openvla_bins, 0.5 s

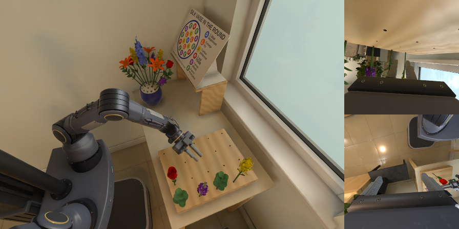R -133 344 244, 6 63 78, -20 -75 63, 110. L 125 205 780, 71 70 -6, 64 -61 46, 21. Base. Camera 806, -6 -63 -77

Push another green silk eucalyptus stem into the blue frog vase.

128 128 128 128 128 128 255 167 185 94 140 147 164 48 128 128 128
